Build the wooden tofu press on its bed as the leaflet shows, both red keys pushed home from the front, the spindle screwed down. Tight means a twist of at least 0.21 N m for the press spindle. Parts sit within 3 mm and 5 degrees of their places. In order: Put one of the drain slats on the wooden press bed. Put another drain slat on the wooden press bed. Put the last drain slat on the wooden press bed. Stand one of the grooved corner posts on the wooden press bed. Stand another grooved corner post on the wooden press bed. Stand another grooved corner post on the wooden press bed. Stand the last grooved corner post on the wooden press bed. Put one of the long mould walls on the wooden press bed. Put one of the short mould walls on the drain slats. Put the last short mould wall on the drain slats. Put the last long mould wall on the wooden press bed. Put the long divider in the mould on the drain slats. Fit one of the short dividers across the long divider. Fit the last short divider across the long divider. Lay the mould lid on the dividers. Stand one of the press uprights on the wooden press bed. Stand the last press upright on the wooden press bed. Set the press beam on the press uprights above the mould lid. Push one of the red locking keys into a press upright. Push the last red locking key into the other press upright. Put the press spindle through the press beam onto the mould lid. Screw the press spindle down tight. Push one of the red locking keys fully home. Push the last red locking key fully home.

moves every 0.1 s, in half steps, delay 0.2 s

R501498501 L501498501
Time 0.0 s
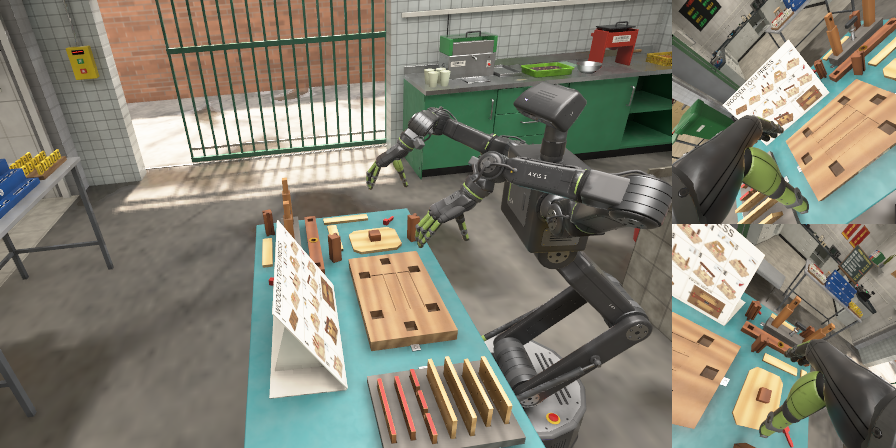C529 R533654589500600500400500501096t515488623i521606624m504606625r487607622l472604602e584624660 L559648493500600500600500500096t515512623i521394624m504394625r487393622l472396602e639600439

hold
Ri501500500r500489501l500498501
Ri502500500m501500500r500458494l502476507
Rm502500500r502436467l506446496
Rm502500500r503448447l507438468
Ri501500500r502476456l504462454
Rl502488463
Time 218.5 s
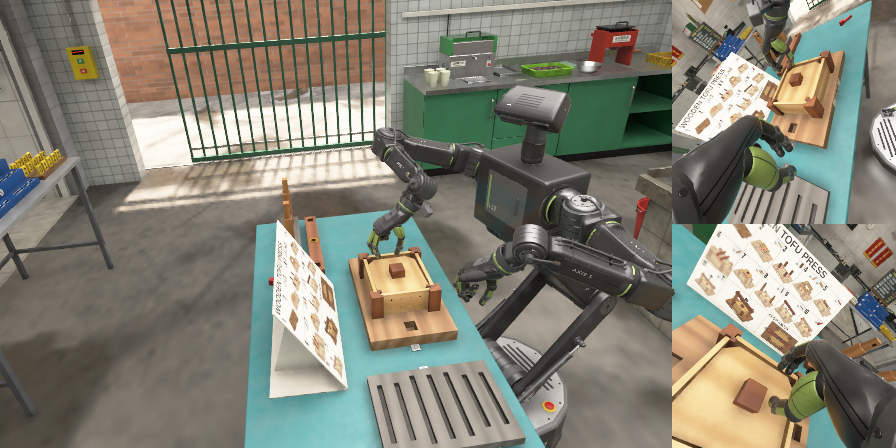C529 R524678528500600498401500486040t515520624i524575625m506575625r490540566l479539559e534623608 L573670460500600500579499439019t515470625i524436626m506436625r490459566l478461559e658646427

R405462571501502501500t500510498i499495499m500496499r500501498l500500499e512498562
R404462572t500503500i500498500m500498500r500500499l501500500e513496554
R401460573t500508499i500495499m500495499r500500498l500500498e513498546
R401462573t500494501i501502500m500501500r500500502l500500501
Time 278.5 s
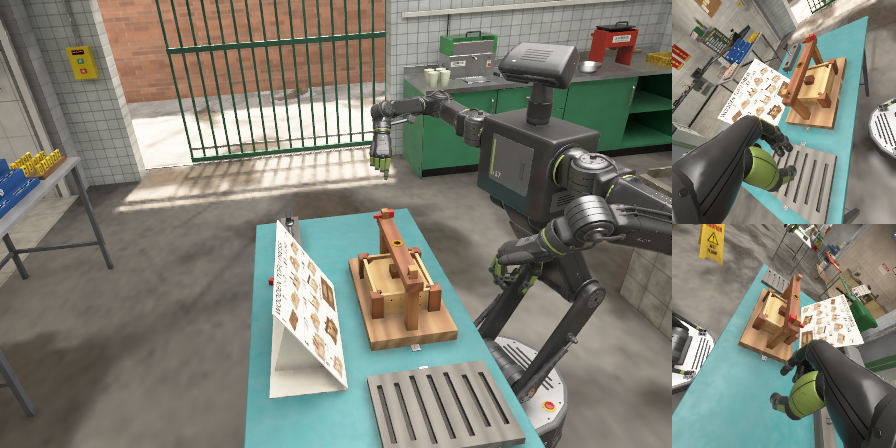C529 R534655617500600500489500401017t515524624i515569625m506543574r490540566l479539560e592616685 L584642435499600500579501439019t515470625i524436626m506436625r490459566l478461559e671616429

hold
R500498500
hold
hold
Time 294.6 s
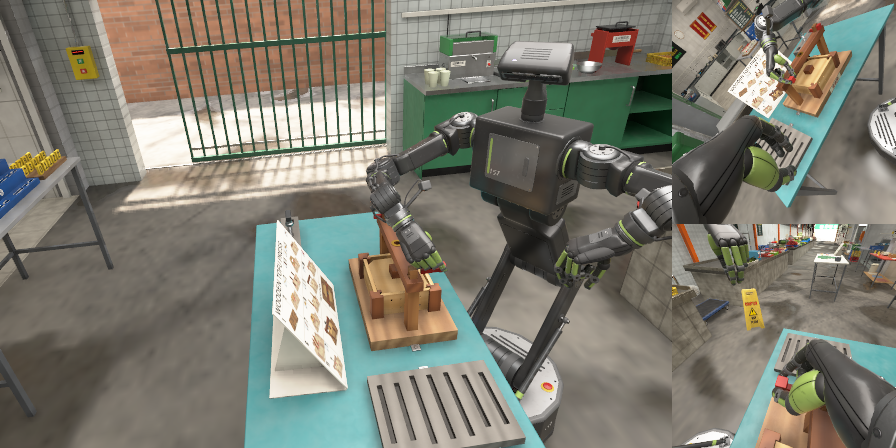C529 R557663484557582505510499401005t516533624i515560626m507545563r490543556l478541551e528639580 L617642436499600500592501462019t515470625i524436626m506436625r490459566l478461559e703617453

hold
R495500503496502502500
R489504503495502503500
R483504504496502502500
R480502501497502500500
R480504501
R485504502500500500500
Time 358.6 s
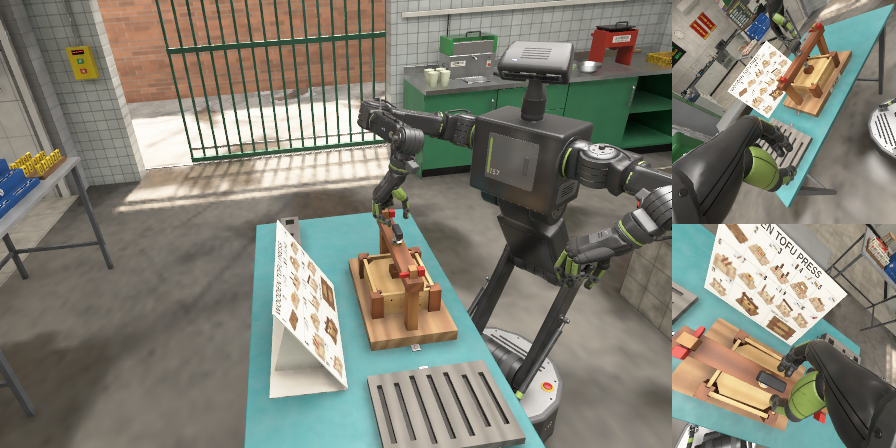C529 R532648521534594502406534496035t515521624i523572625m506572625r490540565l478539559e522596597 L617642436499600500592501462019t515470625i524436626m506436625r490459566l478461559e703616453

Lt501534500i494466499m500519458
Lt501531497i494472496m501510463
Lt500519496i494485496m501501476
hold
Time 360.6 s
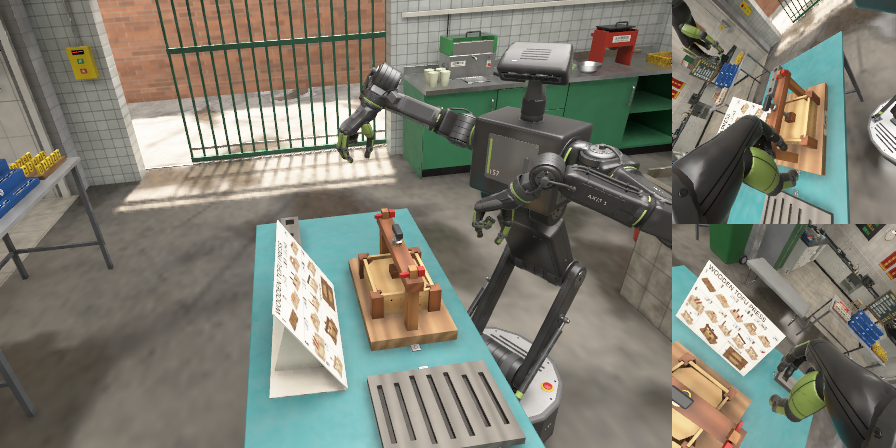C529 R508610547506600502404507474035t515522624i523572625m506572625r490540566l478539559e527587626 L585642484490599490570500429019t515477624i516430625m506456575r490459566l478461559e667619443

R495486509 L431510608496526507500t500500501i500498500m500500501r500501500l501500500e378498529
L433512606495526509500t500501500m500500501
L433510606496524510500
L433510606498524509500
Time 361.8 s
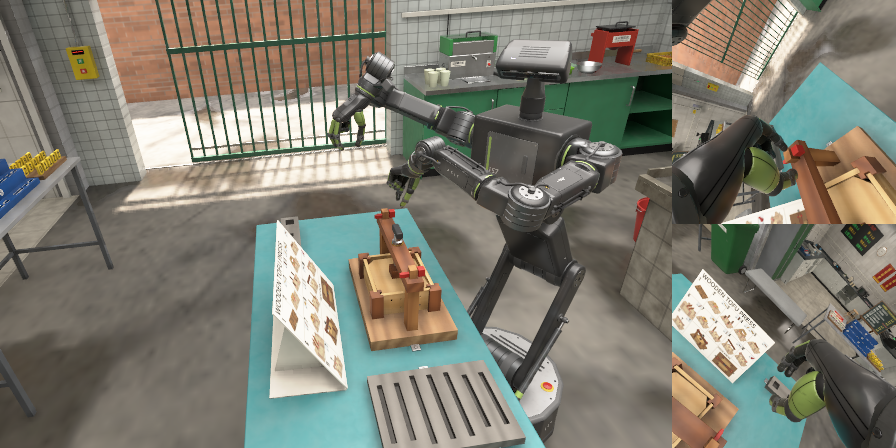C529 R502603553500600500405500469035t515522624i523572625m506572625r490540566l478539559e528586631 L539650554469595493520500402017t515476624i516431625m506457575r490460566l479461559e599619477

L499520499500502503500
hold
hold
hold
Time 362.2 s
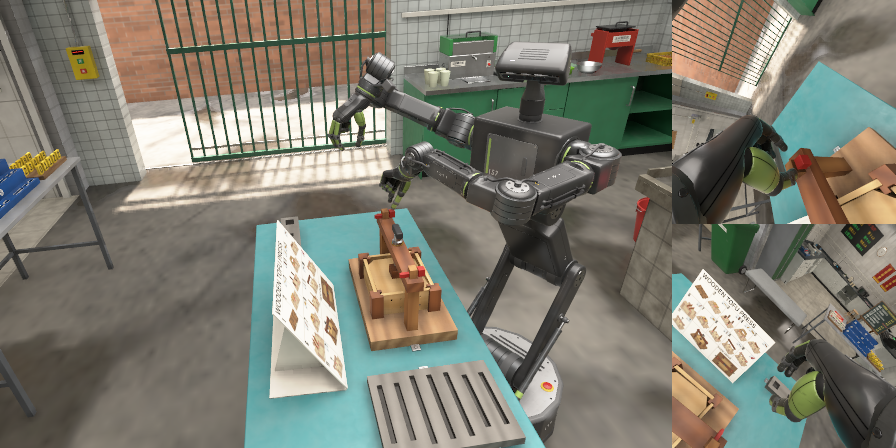C529 R502603553500600500405500469035t515522624i523572625m506572625r490540566l478539559e528587630 L534656562466594495513500401017t515476624i516431625m506457575r490460566l479461559e596619482

hold
hold
hold
R507496495 L505496497
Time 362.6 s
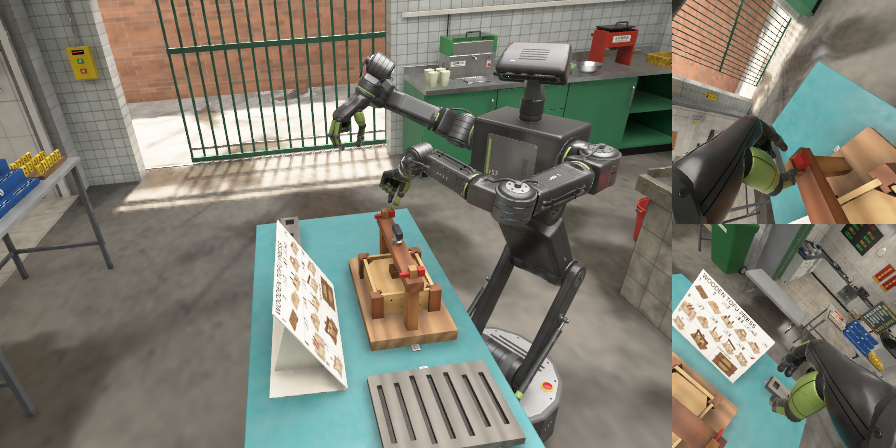C529 R502603553500600500405500469035t515522624i523572625m506572625r490540566l478539559e528587630 L534656562466594495513500401017t515476624i516431625m506457575r490460566l479461559e596619482

hold
hold
hold
hold
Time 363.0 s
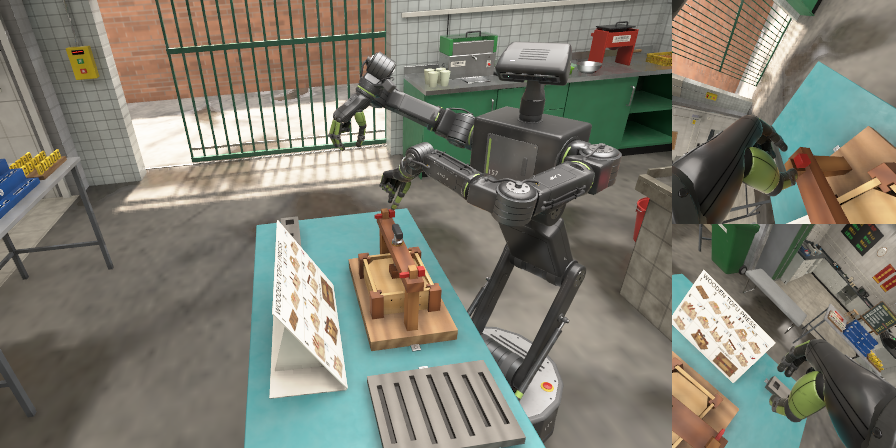C529 R503603552500600500405500469035t515522624i523572625m506572625r490540566l478539559e528586630 L534656562466594495513500401017t515476624i516431625m506457575r490460566l479461559e597619481

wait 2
L504498498
hold
L503500500
L501516499500498500500e501498499
L500534497t500497500i499502500e500496500
L500536497501498499500t500496500i499503500e500502500
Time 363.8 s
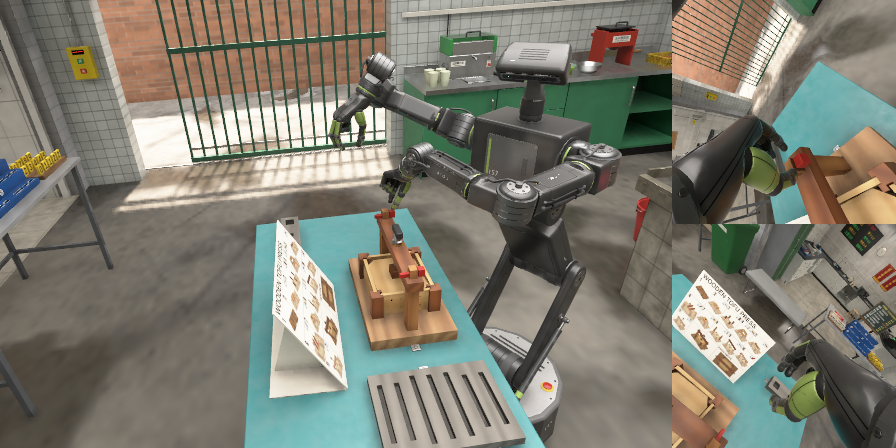C529 R503603552500600500405500469035t515522624i523572625m506572625r490540566l478539559e528586630 L534656562466594495513500401017t515476624i516431625m506457575r490460566l479461559e597619481

L504528498t500496500e500508500
L504516498t500496500i500504500
Lt500497500i500504500
Lt500497500
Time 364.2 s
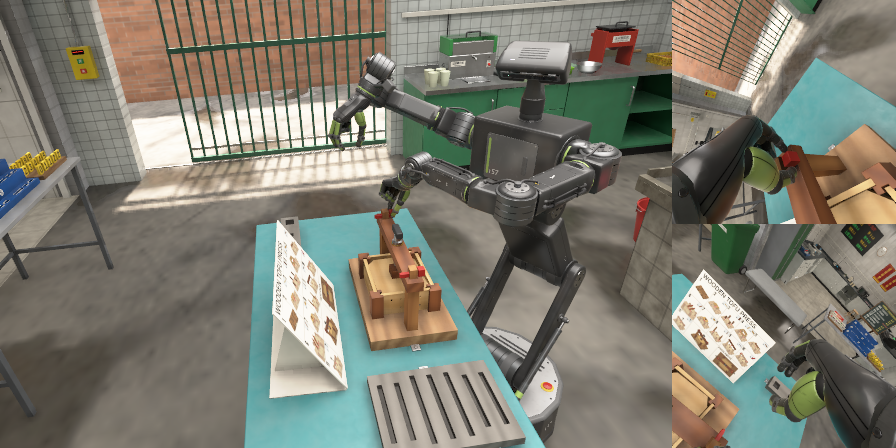C529 R503603552501600500405500469035t515522624i523572625m506572625r490540566l478539559e528586630 L533663561467594495515500401013t515472624i515433625m506457574r490460566l479461559e597620481

Lt500497500i501504500
Lt500497500i501504500
Lt500497500
Lt500498499i500502499
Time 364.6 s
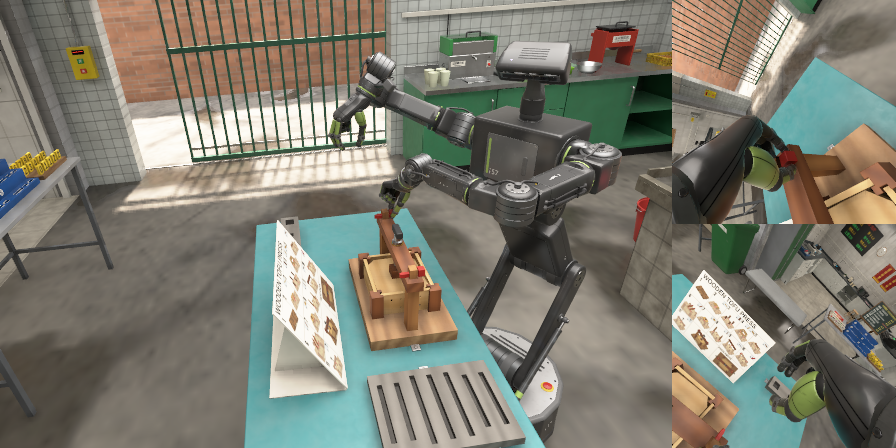C529 R503603552500600500405500469035t515522624i523572625m506572625r490540566l478539559e528586630 L533664561467594495515500401007t515469624i516437625m506457574r490460566l479461559e597620481

L501496501t500493498i500507498m500500498r500500498l500500499
L499496499t501488496i501512496m500500497r500500497l500500497
L496496499t501487496i502513496m500500497
L496498499t501486496m500500497r500500497l501500497
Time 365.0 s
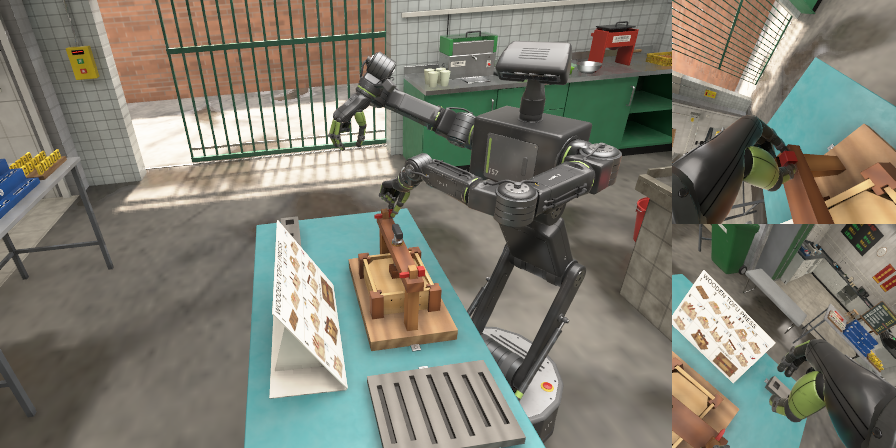C529 R503603552500600500405500469035t515522624i523572625m506572625r490540566l478539559e528586630 L533664561467594495515500401006t515468624i516438625m506457574r490460566l479461559e597620481

Lt501487496m500500497r500500497l501500498
Lm500500497l501499498
Lm500500497r500500497l500500498
hold
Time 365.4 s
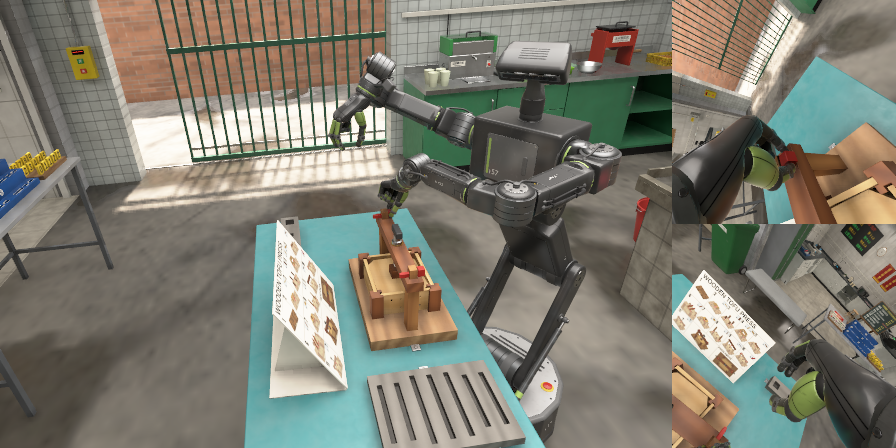C529 R503603552500600500405500469035t515522624i523572625m506572625r490540566l478539559e528586630 L532664561467594495515500401004t515467624i516439625m506456570r491460562l479461556e597620482

Lt501489497i502511497m500500498l500500498
Lt500495499i500504499m500500499r500499500l500499500
L503496500t500501500i500499500m500500501r500500501l500500501
Lt500503500i500497500
Lt500505500i500496500
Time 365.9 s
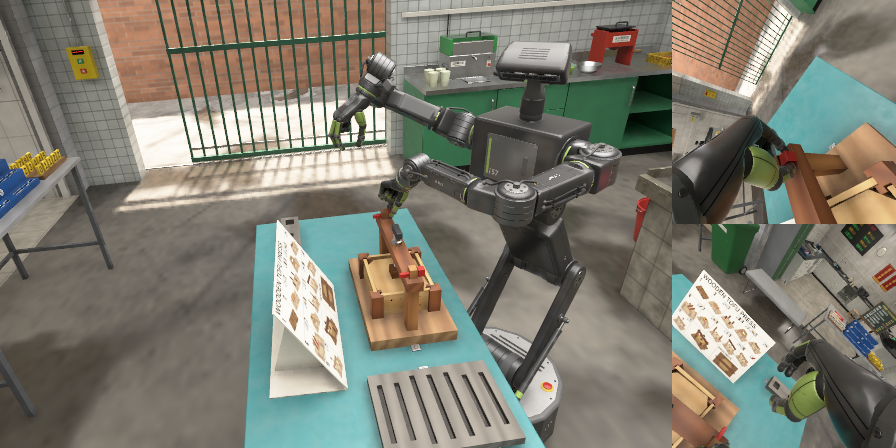C529 R503603552500600500405500469035t515522624i523572625m506572625r490540566l478539559e528586630 L532664561467594495515500401005t515467624i516438625m506456567r491459559l479460553e597620482

Lt500507500i500494500m500500502r500500502l500500502
Li499495500m500500502r499499503
L503498500m500500502r499500504
Lm500500502r499499503l500500502
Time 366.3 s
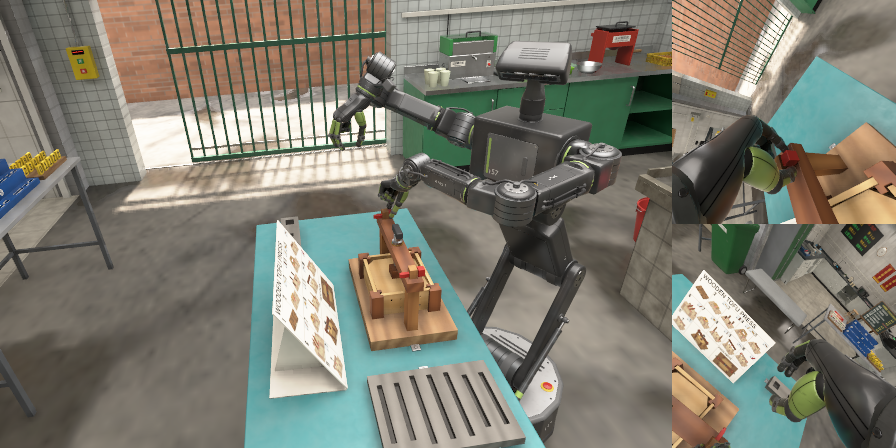C529 R503603552500600500405500469035t515522624i523572625m506572625r490540566l478539559e528586630 L532664561467594495515500401014t515473624i516433625m506456569r491460561l479461555e597620482

Lm500500502r500500502
Lm500500502r500500502l500500502
L503496500m500500502l500500502
L503492500m500500502
Lm500500502
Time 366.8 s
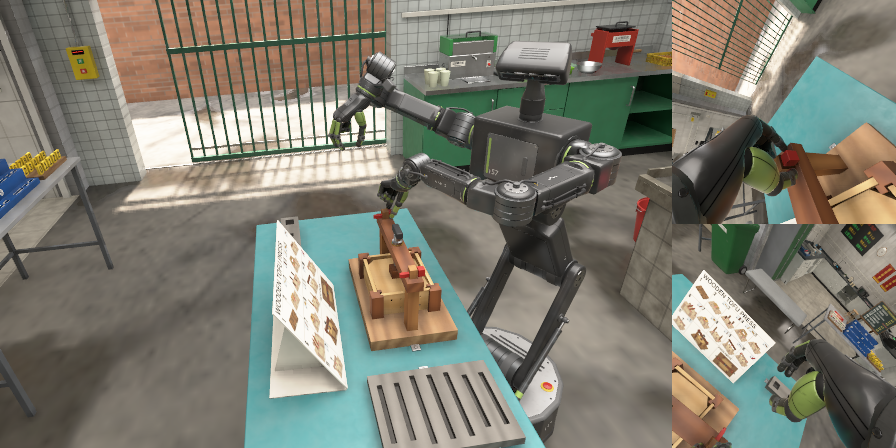C529 R503603552500600500405500469035t515522624i523572625m506572625r490540566l478539559e528586630 L532664561467594495515500401017t515476624i515431625m506456572r490460565l478460558e597620482

hold
hold
L512476489500498500500t500510500i500490500
L527456476501494499500t500516500i500484500
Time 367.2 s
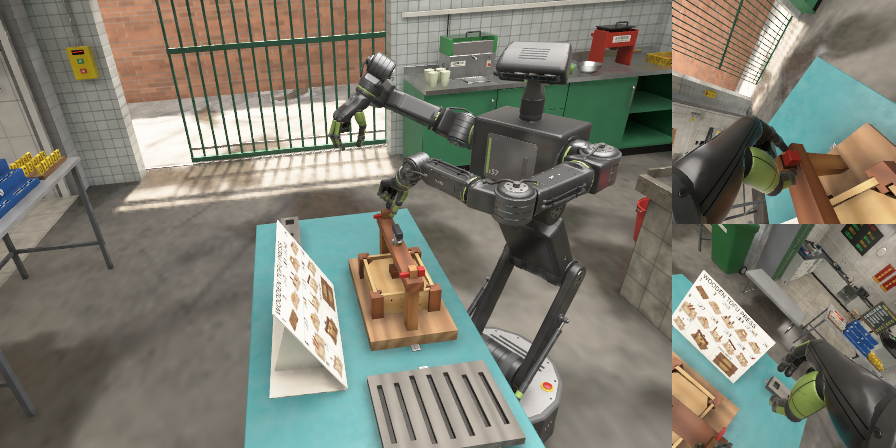C529 R503603552500600500405500469035t515522624i523572625m506572625r490540566l478539559e528586630 L532663561467594495515500401017t515476624i515431625m507457574r490460566l478460559e597620482

L552456450501486496500
L576466426502478491500
L588474413504474490500e574472419
R504498498 L590478411504476490500
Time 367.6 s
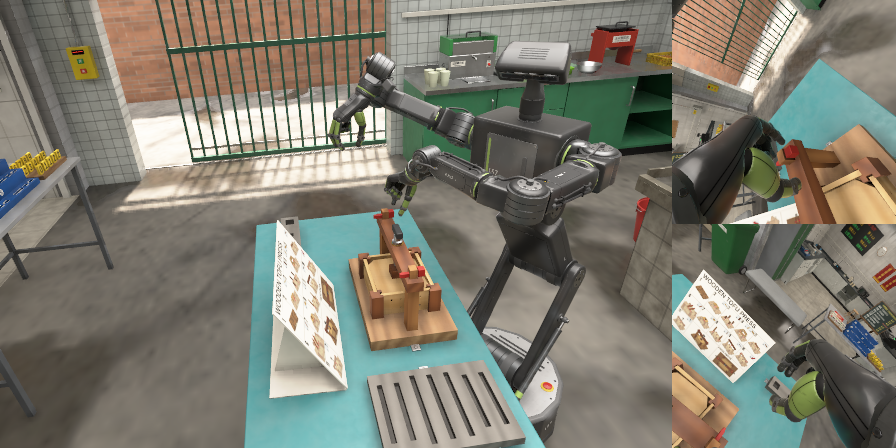C529 R503603552501600500405500469035t515522624i523572625m506572625r490540566l478539559e528586630 L537656556469595494520500402037t515489624i515417625m507456574r490460566l478460559e601616475

L590482414502476489500
L591484412502474489500
L591490412504474490500
L591494410506474490500e623500446
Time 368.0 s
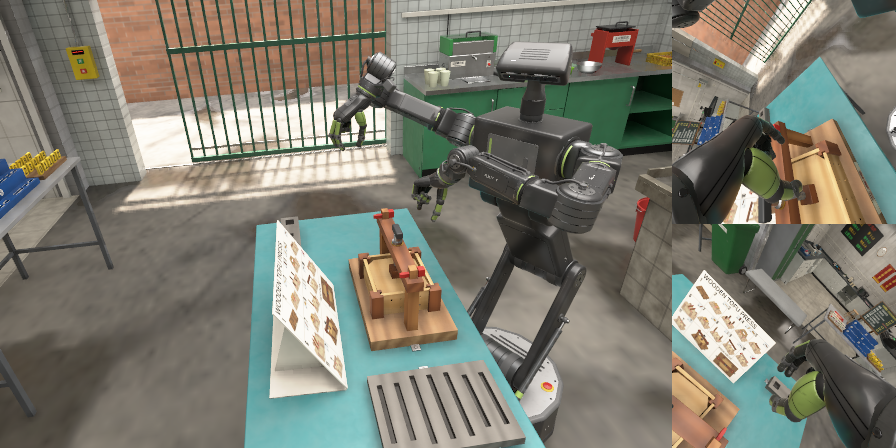C529 R503603552500600500405500469035t515522624i523572625m506572625r490540566l478539559e528586630 L559651534477597491540500408041t515492624i515415625m507456574r490460566l478460559e619611458

L591498410505474488500
L592498408505474488500
L591498410506476490500
L592498408506474490500
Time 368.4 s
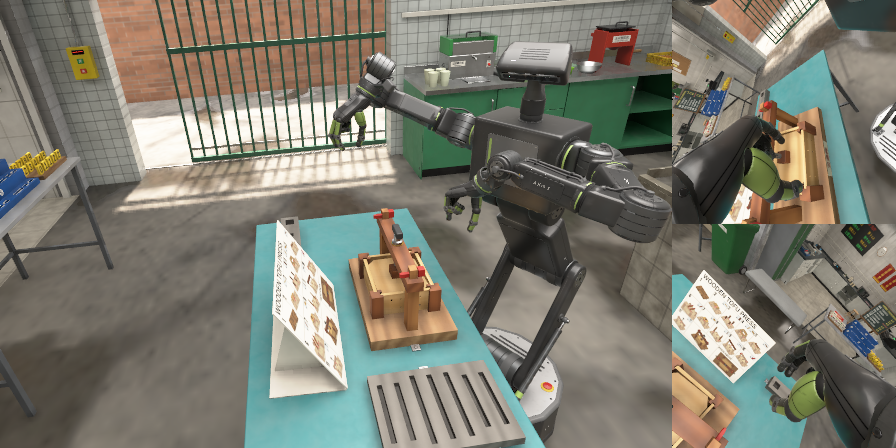C529 R503603552500600500405500469035t515522624i523572625m506572625r490540566l478539559e528586630 L578651515486599491557501418041t515492624i515415625m507456574r490460566l478460559e645611446

L591498410506474490500e648506511
L590498411507476493500
L588498410507476493500
L586498416507476493500
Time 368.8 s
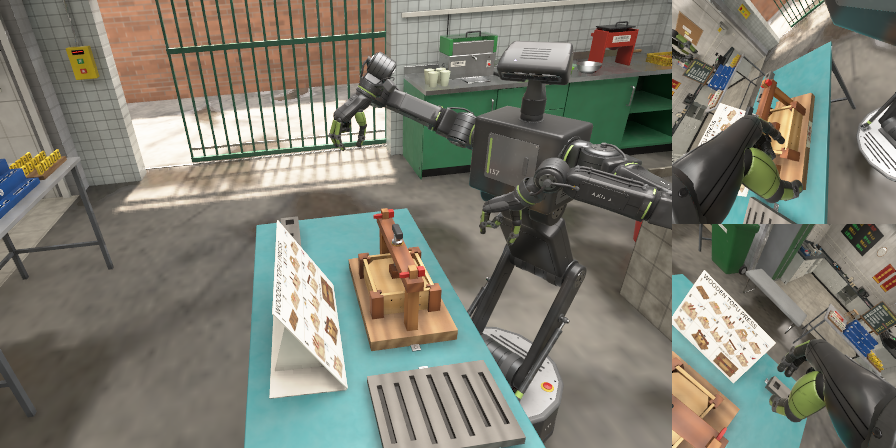C529 R503603552500600500405500469035t515522624i523572625m506572625r490540566l478539559e528586630 L597650496493600494572501430041t515492624i515415625m507456574r490460566l478460559e677614444

L571496429507480493500
L555496444504484493500
L536496462501490496500
L523498477503494497500
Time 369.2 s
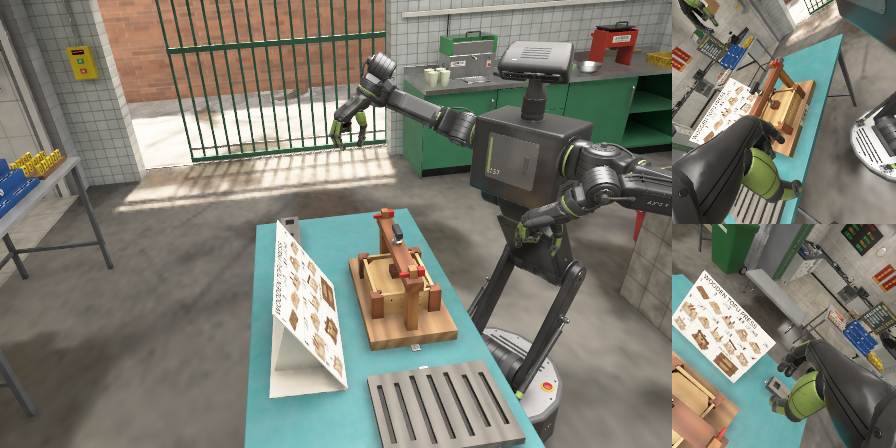C529 R503603552500600500405500469035t515522624i523572625m506572625r490540566l478539559e528586630 L613650481497600498581501441041t515492624i515415625m507456574r490460566l478460559e704615454

L511498491
hold
hold
hold
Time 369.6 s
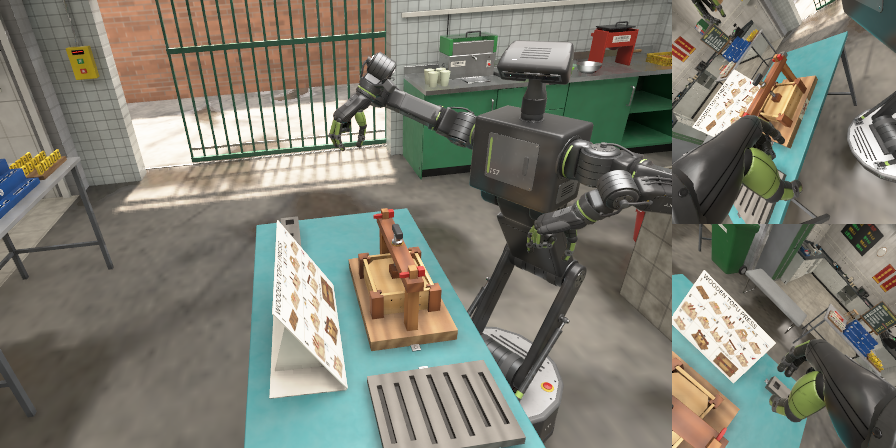C529 R503603552500600500405500469035t515522624i523572625m506572625r490540566l478539559e528586630 L618650475500600500584500446041t515492624i515415625m507456574r490460566l478460559e710615458

hold
L500498503
L499498504
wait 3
L497472503
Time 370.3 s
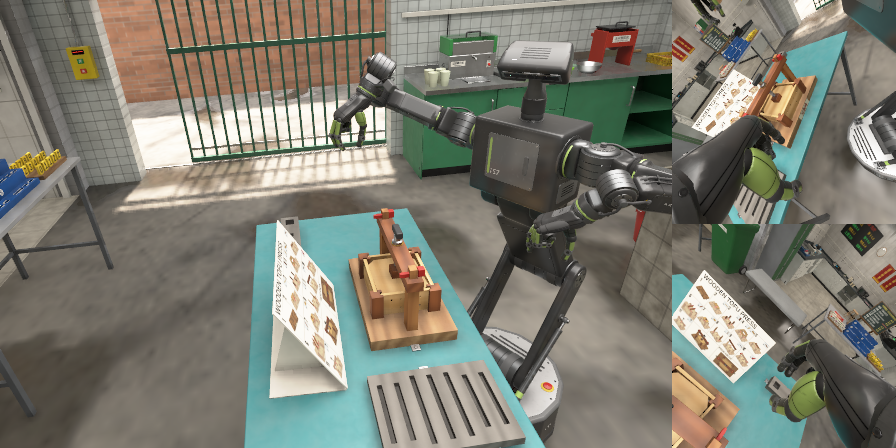C529 R503603552500600500405500469035t515522624i523572625m506572625r490540566l478539559e528586630 L618650475500600500584500446041t515492624i515415625m507456574r490460566l478460559e710615457

L488450505500504500500t500493500i500506500
L448460507497518500500t500487500i500512500
L406486513499532499500i500512500
L380506514500540500500t500490500i500510500e352492444
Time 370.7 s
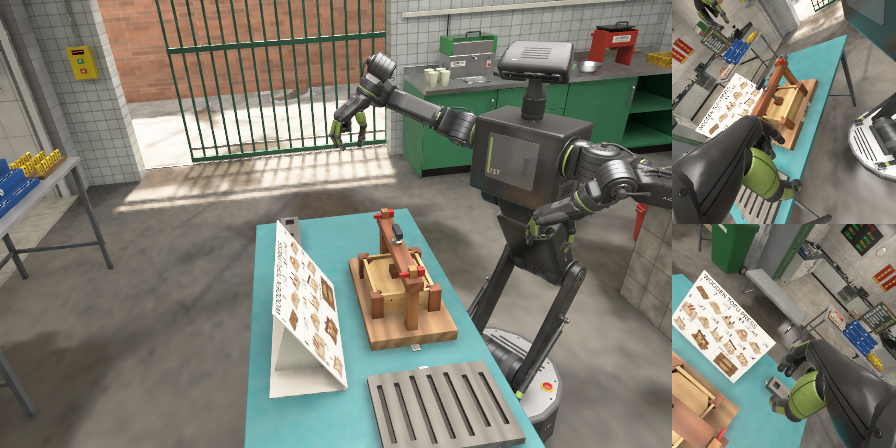C529 R503603552500600500405500469035t515522624i523572625m506572625r490540566l478539559e528586630 L616643475500600500583500444037t515489624i515418625m507456574r490460566l478460559e707615456

L375514515500542500500t500499500i500505500e349490459
L375514515499542501500t500499500i500503500
L376516516499542501500t500498500
L378516517499542501500i500504499
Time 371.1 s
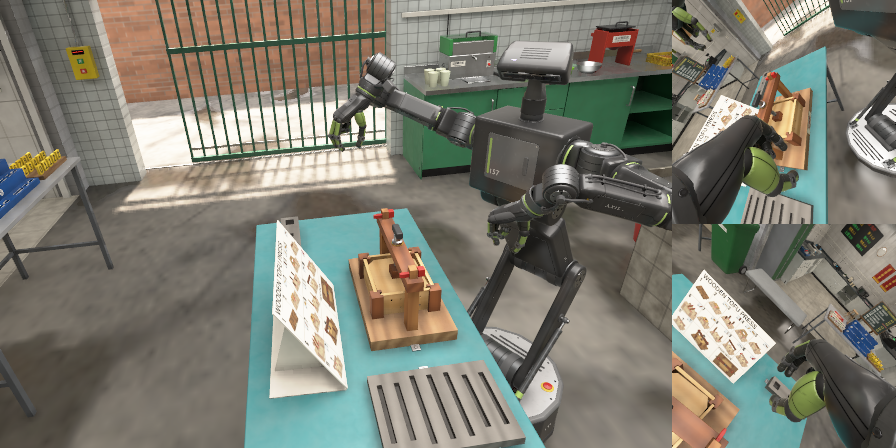C529 R503603552500600500405500469035t515522624i523572625m506572625r490540566l478539559e528586630 L590645478501600500562499422021t515479624i515430625m507456574r490460566l478460559e678613444

L376516516499542501500i500501500
L378514514499542501500t500496499i500505499
L387516512499538501500t500501500i500499500e359498557
L407520511499532501500t500500501e382498561
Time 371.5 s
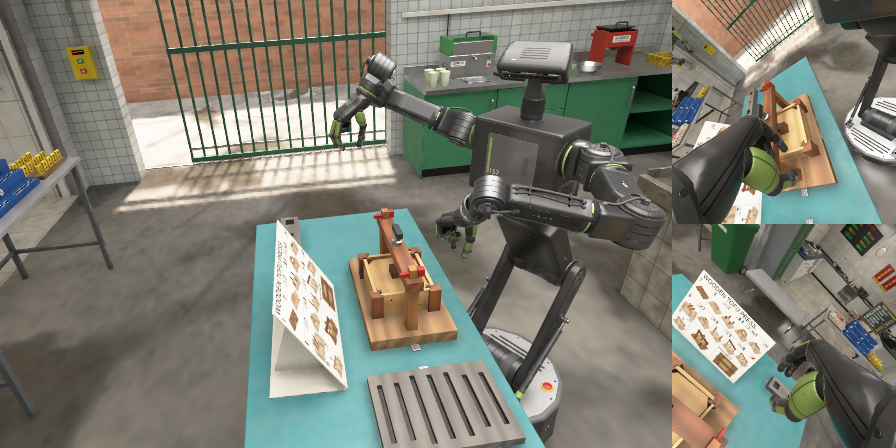C529 R503603552500600500405500469035t515522624i523572625m506572625r490540566l478539559e528586630 L563648481501600500535499406018t515476624i515432625m507456574r490460566l478460559e644615446

L432524507499524501500t500501501e414504555
L466526502499512501500e452512533
L490520499e485510511
L504514496499500501500e497508503
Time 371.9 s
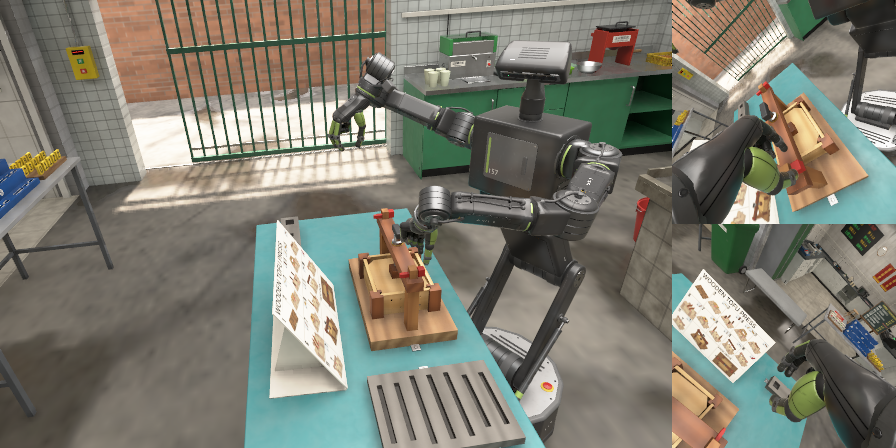C529 R502604552501600500405501469035t515522624i523572625m506572625r490540566l478539559e528586631 L545653483501600500515500401018t515476625i515431625m507456574r490460566l478460559e618616458

Le499502501
hold
hold
hold
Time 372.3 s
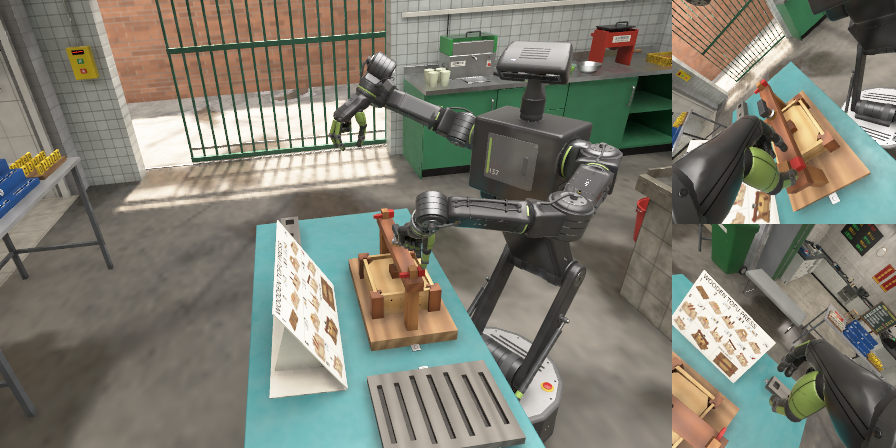C529 R503603552500600500405500469035t515522624i523572625m506572625r490540566l478539559e528586630 L544656483500600499513499401017t515476625i515431625m507456574r490460566l478460559e616617460

hold
hold
L507498498
hold
hold
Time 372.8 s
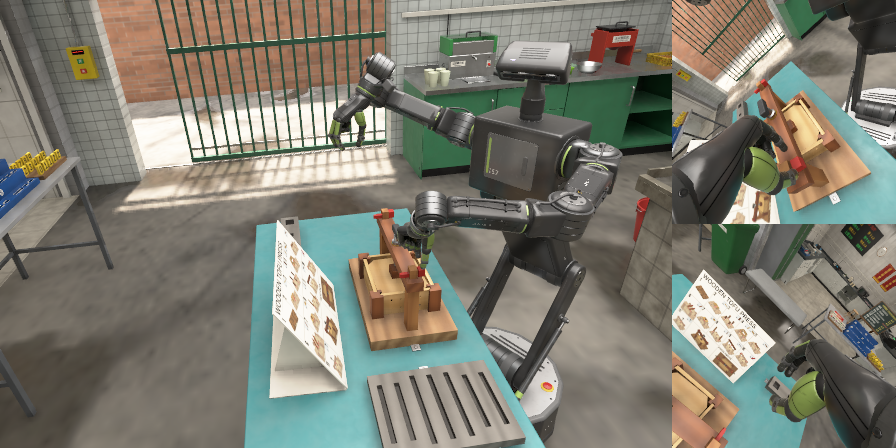C529 R503603552500600500405500469035t515522624i523572625m506572625r490540566l478539559e528586630 L543656483500600499513499401017t515476625i515431625m507456574r490460566l478460559e616617460

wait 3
L503498500
hold
hold
L503518500501500501500
L503538500t500493500i500503501
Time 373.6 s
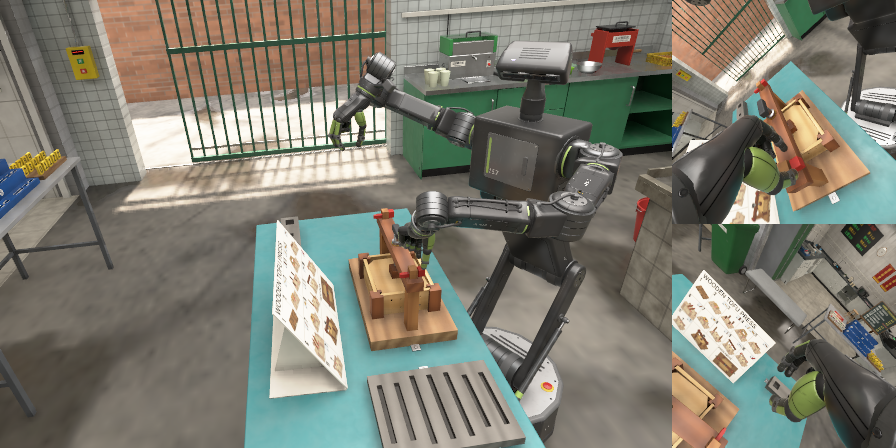C529 R503603552500600500405500469035t515522624i523572625m506572625r490540566l478539559e528586630 L544656483500600499513499401017t515476625i515431625m507456574r490460566l478460559e617617459

L504540498
L504524498i500504500
L503512500t500494500i500507500
Lt500495500
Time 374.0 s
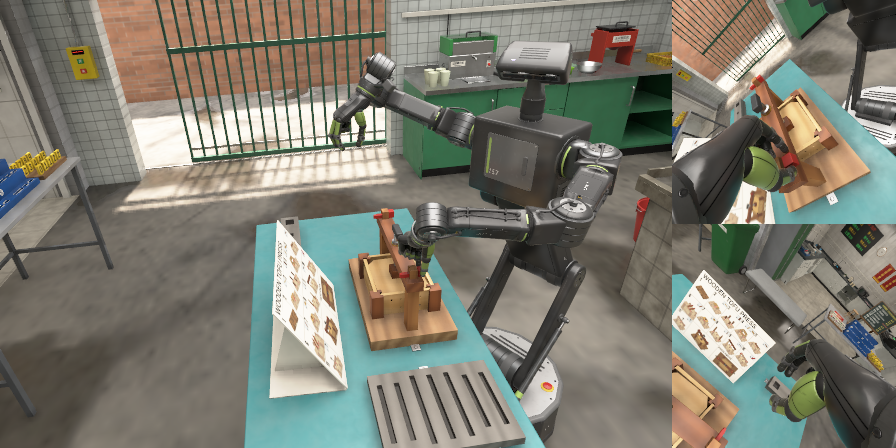C529 R503603552500600500405500469035t515522624i523572625m506572625r490540566l478539559e528586630 L544662483500600500513500401012t515471625i515433626m507456574r490460566l478460559e617620459

Lt500494500i500506500
Lt500496499i500504499
Lt500491497i501509497m500500498r500500499l501500499
Lt501486495i502514495m500500497r500500497l501500497
Lt501484494i502515494m500500497
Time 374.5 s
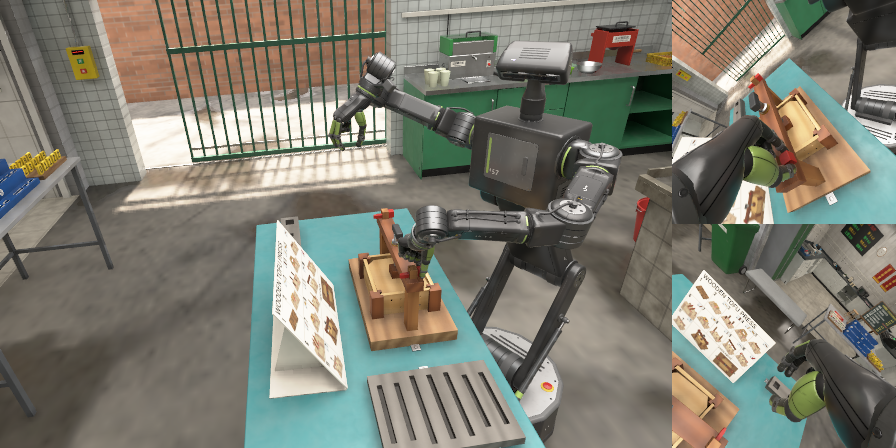C529 R503603552500600500405500469035t515522624i523572625m506572625r490540566l478539559e528586630 L544664482500600500513500401006t515468626i515438626m507456574r490460566l478460559e617621459

L506496500500504500500t502483494i503515495m500500497r500500497
L506496500500506500500m500500497r500500497l501499498
L503496500500506500500t501484495m500500497l501499498
L499496499m500500497r500500497l500499498
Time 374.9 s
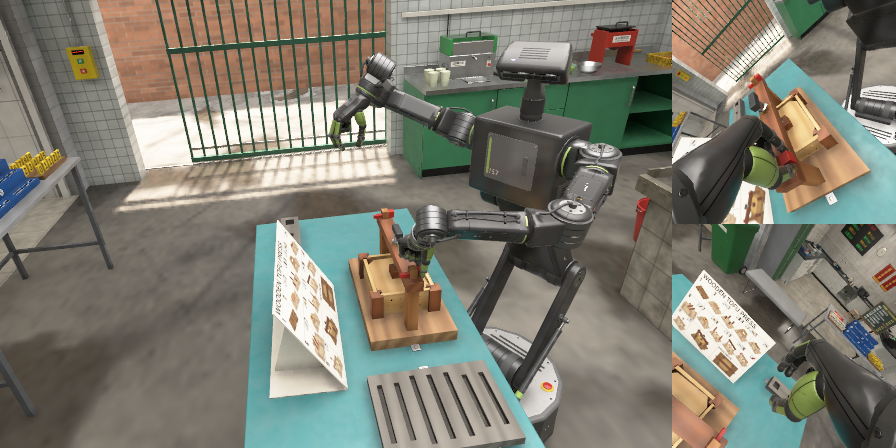C529 R503603552500600500405500469035t515522624i523572625m506572625r490540566l478539559e528586630 L544664482500600500512500401004t515467624i515439625m507456571r490460563l479460556e617621459

L496496499500502500500
L494496500m500500497r500499497l500500498
hold
Lt502484495m500500497r500499498l500499498
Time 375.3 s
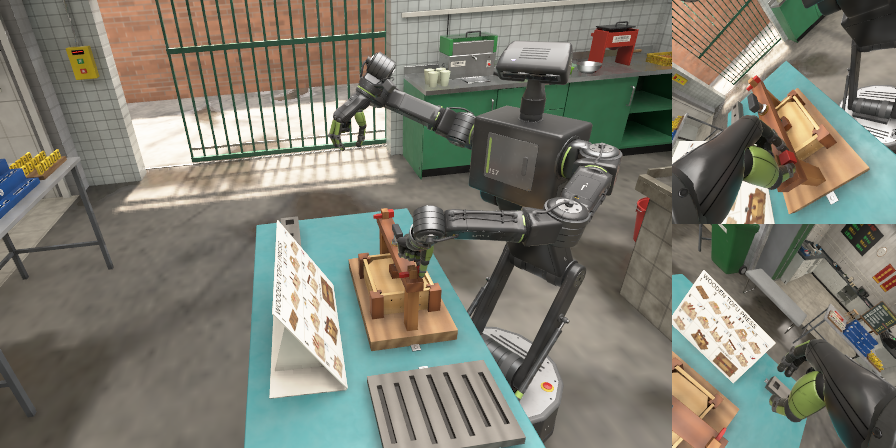C529 R503603552500600500405500469035t515522624i523572625m506572625r490540566l478539559e528586630 L543663482500600500510500400004t515467624i517439626m507456568r490460560l479459554e615621461

L503498500
Lm500499498r500499498
Lt501488496i501512496r500499499l500500499
Lt500496499i500504499m500500501r499500500l500501500
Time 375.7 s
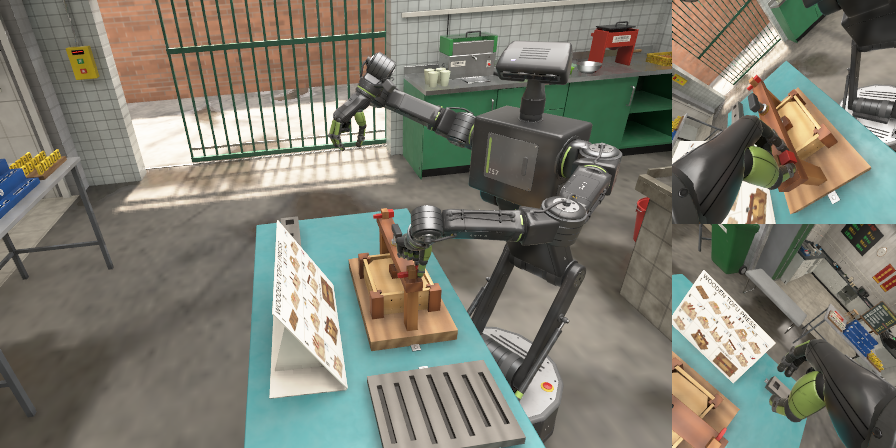C529 R503603552500600500405500469035t515522624i523572625m506572625r490540566l478539559e528586630 L542663482500600500509500400004t515467624i517439626m507456565r490459558l478459552e614621461

Lt500501500i500499500r500501501l500500501
Lt500503500i500497500
Lt500505500i500495500
Lt500509500i500492500m500501503r500501504l500500502
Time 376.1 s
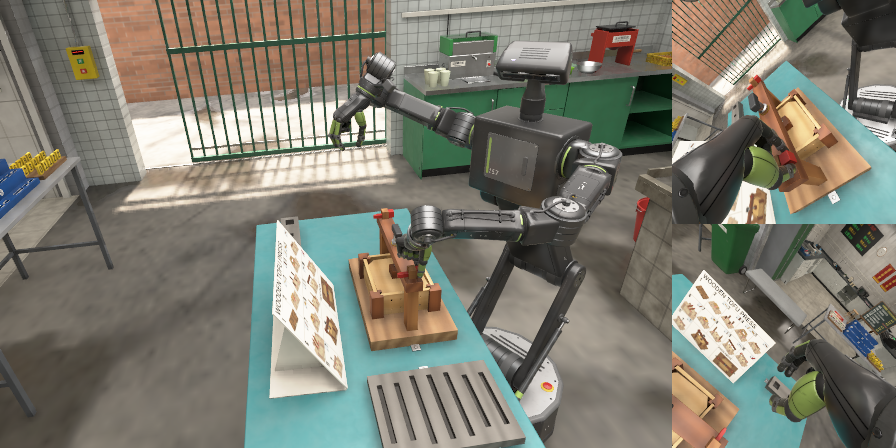C529 R503603552500600500405500469035t515522624i523572625m506572625r490540566l478539559e528586630 L542663482500600500509500400006t515468625i516438626m507456564r490459557l478459552e614621461

Lt499509500i499494500m500502504l501503503
Lt500504500i499497500m500500506l501501503
Lm499500506r500499504
Lt500498500m499499505l500500502
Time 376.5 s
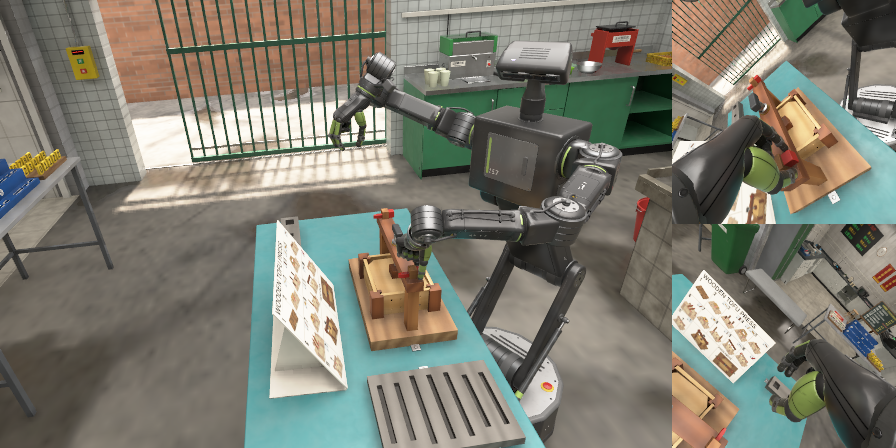C529 R503603552500600500405500469035t515522624i523572625m506572625r490540566l478539559e528586630 L542663482500600500509500400017t515476625i516431626m507457567r490460560l478459554e614621461

Lm500500502r500499503
Lm500500502r500500502l500500502
Lm500500501l500500502
L503494500r500501501
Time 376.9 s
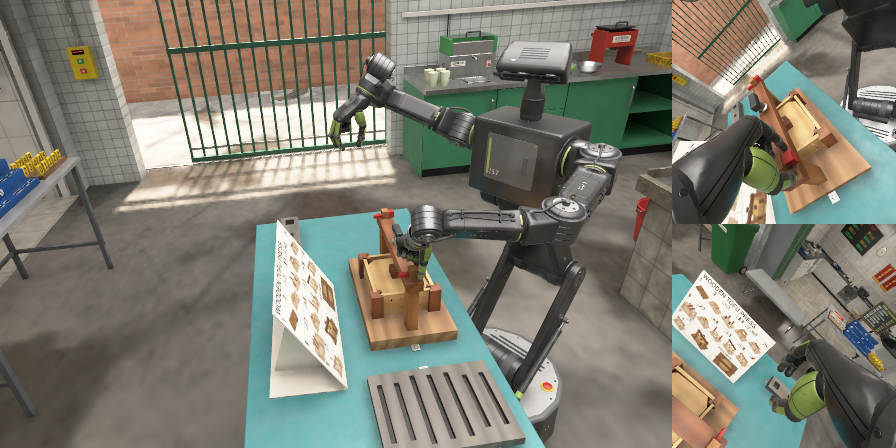C529 R503603552500600500405500469035t515522624i523572625m506572625r490540566l478539559e528586630 L542663482500600500509500400018t515476625i515430626m506457573r490459564l478460557e614621461

L503492500
hold
Ll501501501
L504498501
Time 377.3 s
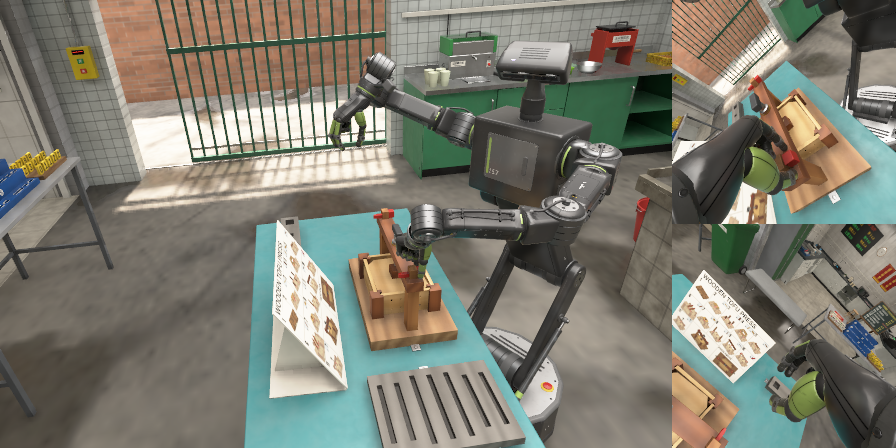C529 R503603552500600500405500469035t515522624i523572625m506572625r490540566l478539559e528586630 L542663482500600500509500400017t515476625i515430626m506457574r490460566l478460559e614621461

hold
L506496500t500505500i500496500
L517478499501496501500t500516500i500485500
L532462497501490501500e535482472
L566466492500478500500e578486449
L598478488500468500500e614496435
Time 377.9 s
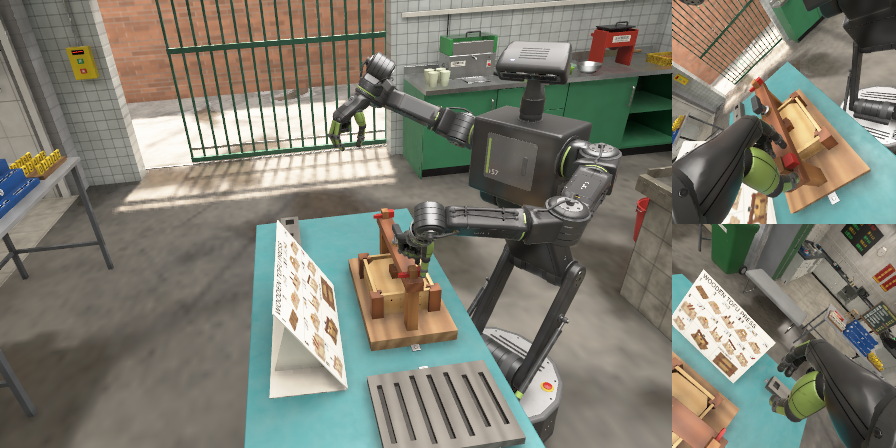C529 R502603552501600500405500469035t515522624i523572625m506572625r490540566l478539559e528586630 L544660482500600500511500401031t515484625i515421626m506457574r490460566l479461560e616620460

L618484487500462500500e641500438
L623484488501460501500e646498453
L623486488503458500500e648494468
L624486490501458499500e652494482
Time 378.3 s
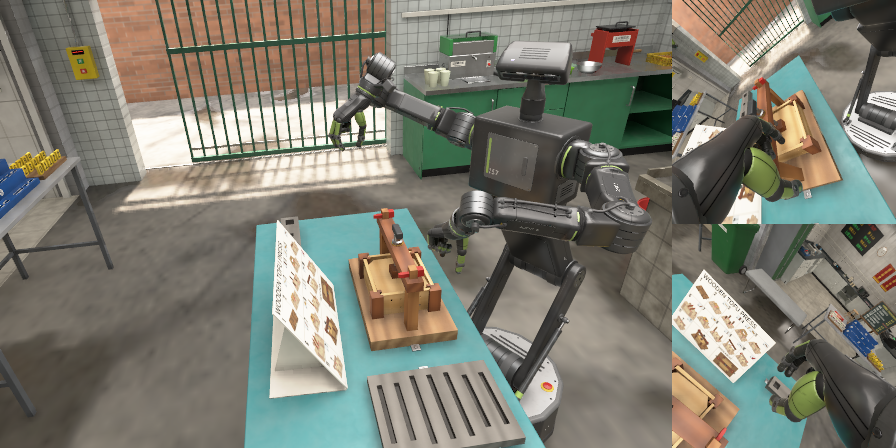C529 R503603552500600500405500469035t515522624i523572625m506572625r490540566l478539559e528586630 L565655480499600499534499406041t515492625i515415626m506457574r490460566l479461560e639618447

L623486491501458499500
L621486490501458499500
L617488489501460499500
L611488489501464499500
